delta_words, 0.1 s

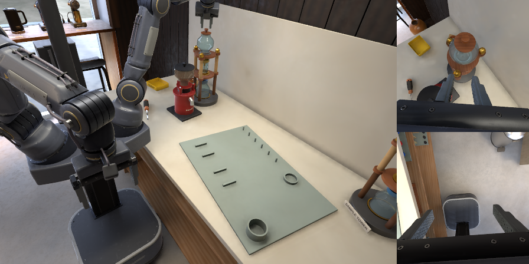R -192 463 371, 0 100 0, -80 0 -60, 110. L 53 288 1308, 2 85 52, 100 1 -5, 32. Base. Camera 781, 2 60 80, 100 -4 0

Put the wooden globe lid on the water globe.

done
